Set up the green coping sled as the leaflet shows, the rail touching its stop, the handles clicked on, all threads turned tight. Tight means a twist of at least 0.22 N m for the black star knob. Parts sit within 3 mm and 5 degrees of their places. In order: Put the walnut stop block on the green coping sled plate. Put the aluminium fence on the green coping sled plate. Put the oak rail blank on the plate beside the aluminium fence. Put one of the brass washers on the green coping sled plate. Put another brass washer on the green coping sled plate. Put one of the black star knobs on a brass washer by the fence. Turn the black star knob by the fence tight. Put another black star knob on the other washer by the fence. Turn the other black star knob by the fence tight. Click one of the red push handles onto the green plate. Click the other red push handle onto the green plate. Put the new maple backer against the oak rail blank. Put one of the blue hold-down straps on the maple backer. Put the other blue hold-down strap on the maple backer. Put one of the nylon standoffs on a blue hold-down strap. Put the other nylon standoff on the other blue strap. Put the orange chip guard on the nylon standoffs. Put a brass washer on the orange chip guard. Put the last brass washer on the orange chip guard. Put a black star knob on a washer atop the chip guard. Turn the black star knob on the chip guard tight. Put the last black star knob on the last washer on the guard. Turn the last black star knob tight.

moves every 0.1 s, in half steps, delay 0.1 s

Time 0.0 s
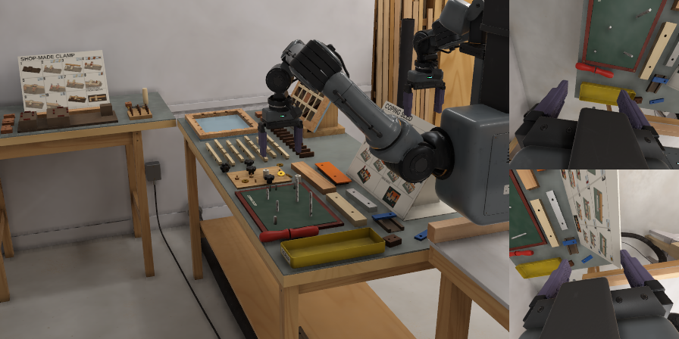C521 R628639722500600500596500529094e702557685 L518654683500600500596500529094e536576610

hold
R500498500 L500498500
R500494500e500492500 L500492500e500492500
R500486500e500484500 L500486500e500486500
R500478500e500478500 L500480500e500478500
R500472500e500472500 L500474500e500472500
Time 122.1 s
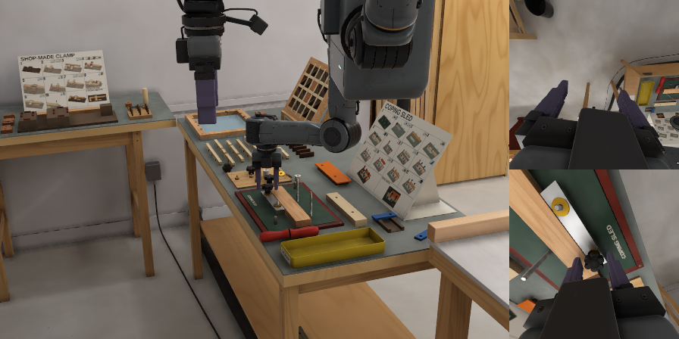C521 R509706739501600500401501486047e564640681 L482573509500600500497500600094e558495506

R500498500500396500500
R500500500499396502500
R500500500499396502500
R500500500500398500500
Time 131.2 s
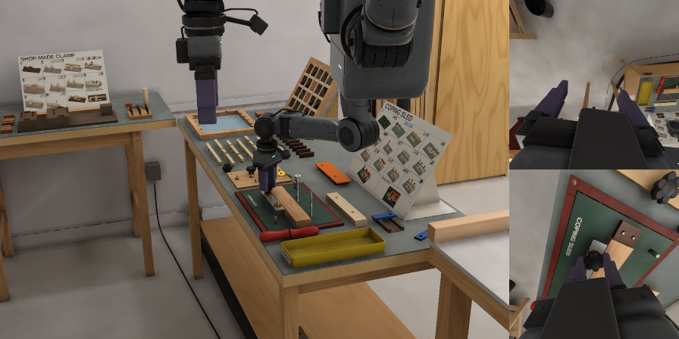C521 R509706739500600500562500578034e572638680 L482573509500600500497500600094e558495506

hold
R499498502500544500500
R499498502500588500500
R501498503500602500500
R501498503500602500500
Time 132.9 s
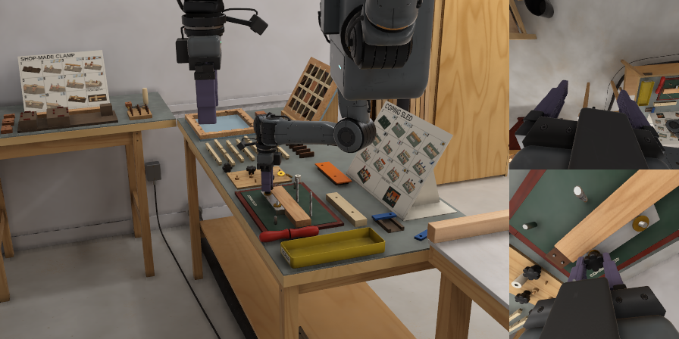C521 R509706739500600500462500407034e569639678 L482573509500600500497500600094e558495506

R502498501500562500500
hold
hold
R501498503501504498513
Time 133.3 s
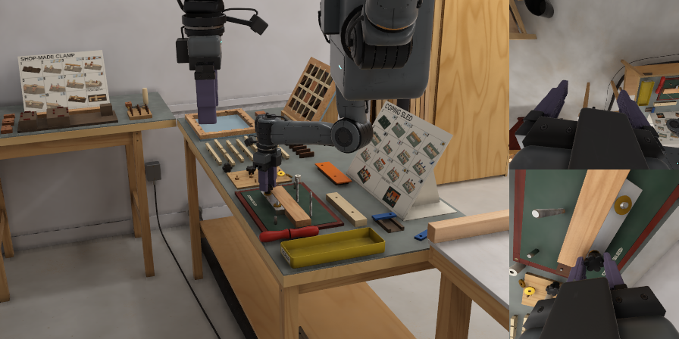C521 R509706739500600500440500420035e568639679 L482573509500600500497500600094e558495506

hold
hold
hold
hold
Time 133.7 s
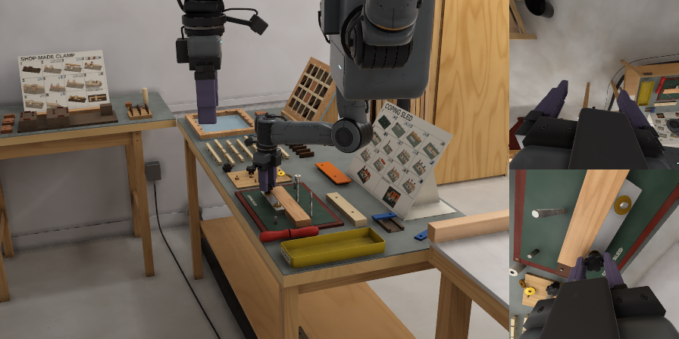C521 R509706739500600500439500420044e568639679 L482573509500600500497500600094e558495506

R500500500
R499500497
R499488497
R500472500
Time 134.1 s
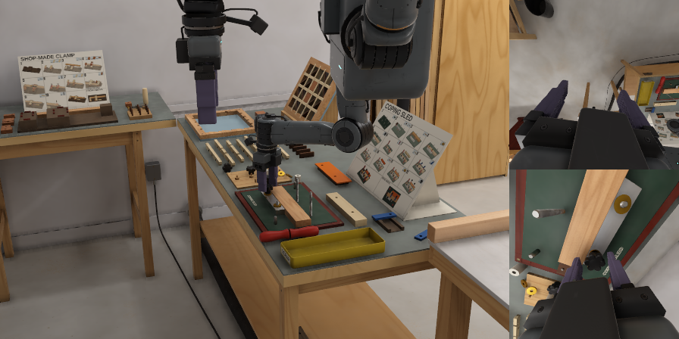C521 R509704739500600500439500421048e569639681 L482573509500600500497500600094e558495506

R502452501
R500436500
R500432500
R500434500e535490552
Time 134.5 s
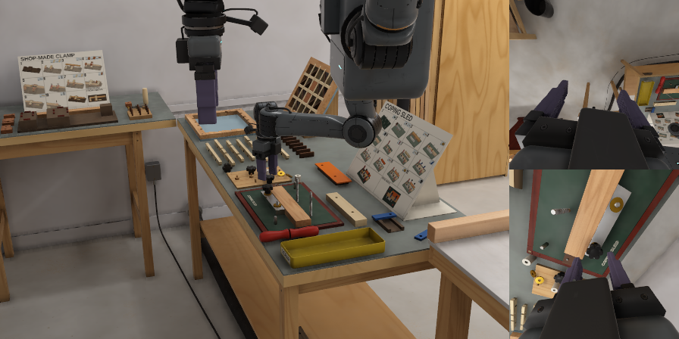C521 R509692739500600501439501421048e579638693 L482573509500600500497500600094e558495506

R498448499e523490536
R499464497e513494526
R501482498e506498515
Re500500504
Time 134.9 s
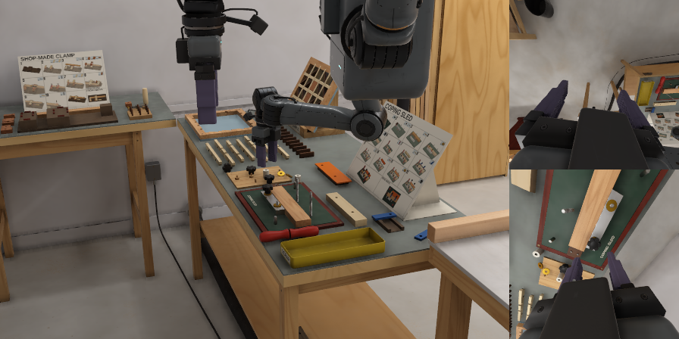C521 R509683739500600500439501421048e583636699 L482573509500600500497500600094e558495506

hold
hold
R499500502
R498500503
R496502507500496500500
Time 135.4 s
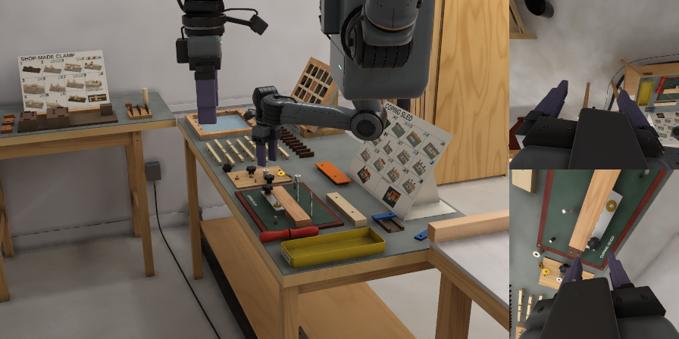C521 R509683739500600500439500421048e583636699 L482573509500600500497500600094e558495506

R493504512502490501500
R490504517503486499500e486502508
R486506524503484499500e482502515
R483506534504480500500e476504514
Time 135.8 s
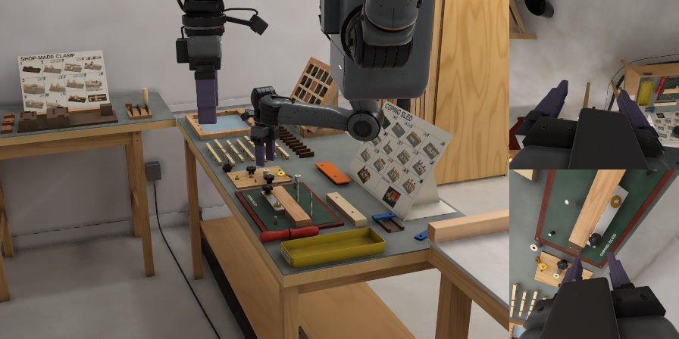C521 R507684743501600502447502415048e579637701 L482573509500600500497500600094e558495506

R479508537505474498500e472504514
R478508543506470497500e468504516
R474508550506466497500e462502518
R474508554506464497500e457502519
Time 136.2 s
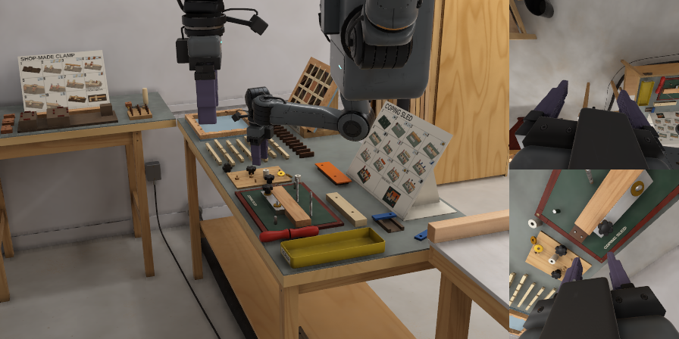C521 R502686753501600506468506406048e572638704 L482573509500600500497500600094e558495506

R472506558506462497500e454500520
R473504561506458497500e451500523
R471502564506456494500e450498525
R472502567504454493500e447494525
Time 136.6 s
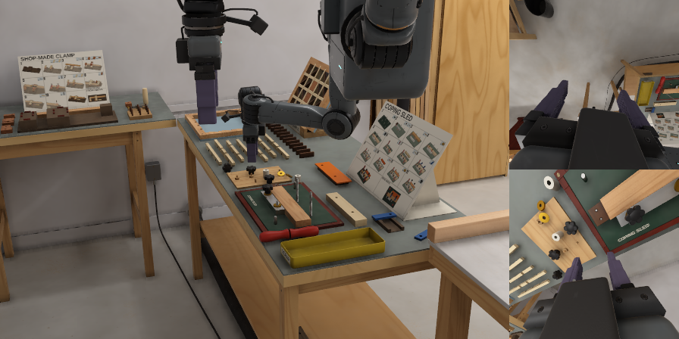C521 R495687766502599511499511401048e561638709 L482573509500600500497500600094e558495506

R472500567504452493500e444492526
R473498565504450493500e444488526
R476496564502448492500e444484526
R476496562500448491500e444482526
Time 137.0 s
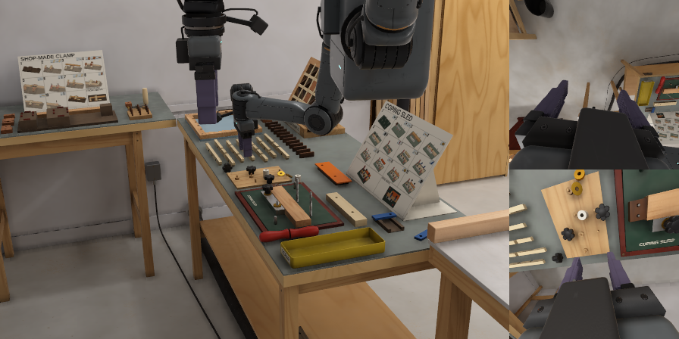C521 R489687781503599514537512408048e548635715 L482573509500600500497500600094e558495506

R477496561500448491500e443480528
R479494555500448491500e446476527
R481494551498448492500e449474526
R483494548495448493500e449472526
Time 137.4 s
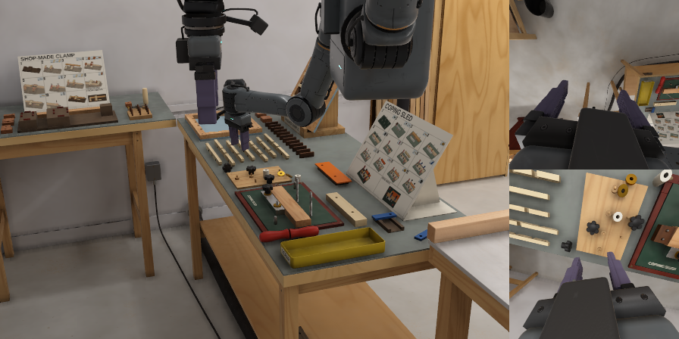C521 R485686793504599514571507430048e536630721 L482573509500600500497500600094e558494506

R484494541495448493500e451470525
R483494534495448493500e454468525
R483494530494450494500e458468522
R485494526493452496500e462468522
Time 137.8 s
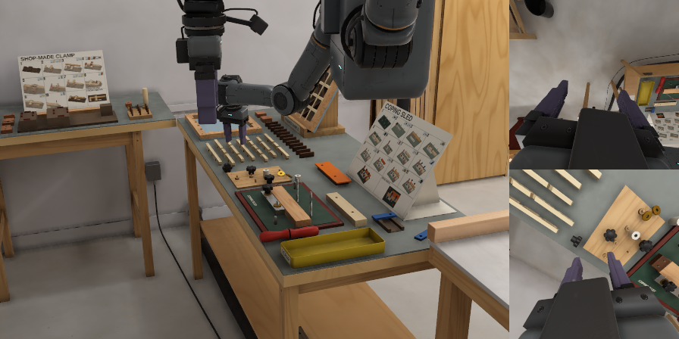C521 R481685802504599511593500463048e525623727 L482573509500600500497500600094e558495506

R486494522493454496500e465468522
R484496516492456498500e469468519
R484496512493458501500e472470517
R486496508493462501500e475472516
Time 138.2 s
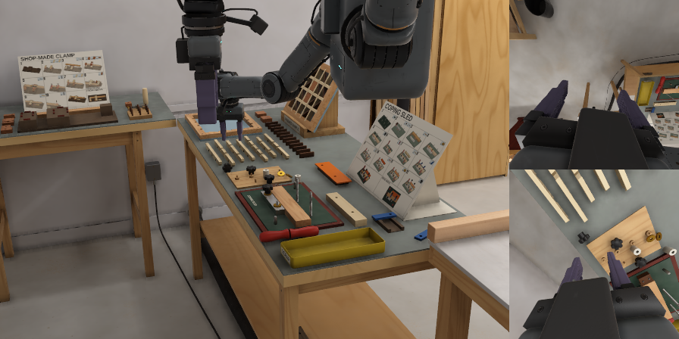C521 R477684806502600506600498496048e518615731 L482573509500600500497500600094e558494506

R488496505494466499500e478474515
R489496503496470500500e482476513
R490496501495474502500e485480510
R491498500495476502500e488482509
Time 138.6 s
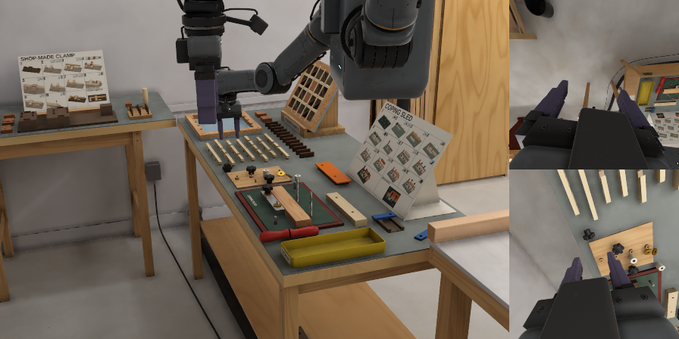C521 R475683806501600502598499520048e514610734 L482573509500600500497500600094e558495506

R493498501497482501500e492486507
R493498501497488501500
R496500500497492501500
R500500500500496500500
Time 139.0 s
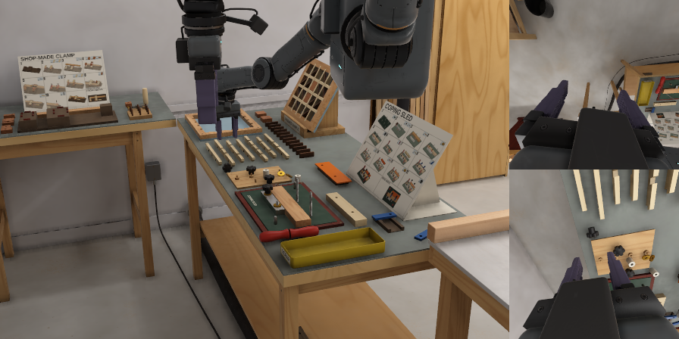C521 R473683806500600500595500531048e513608735 L482573509500600500497500600094e558494506

R500500500
hold
hold
hold
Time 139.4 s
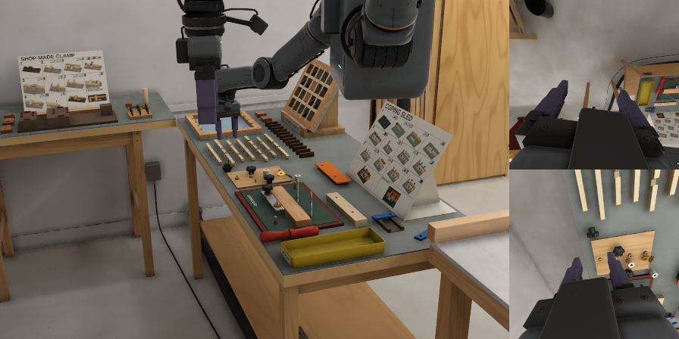C521 R473683806500600500595500531048e513608735 L482573509500600500497500600094e558494506

R499510497510500503513
R499522497521500507500
R502534492527500508500
R503534495533500511500
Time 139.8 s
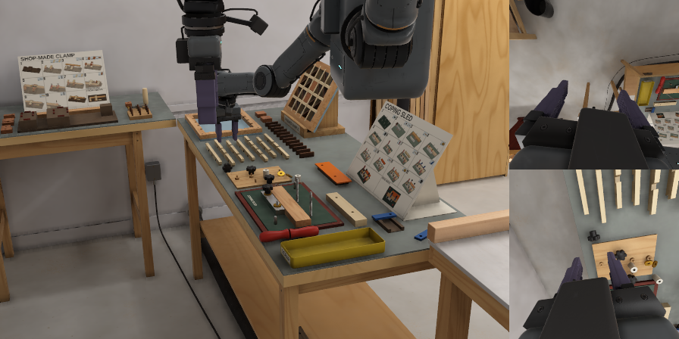C521 R473687806496599513595500531058e515616726 L482573509500600500497500600094e558494506

R503532495534500512500
R503534495534500510500
R502532497534500510500
R502530497535500511500
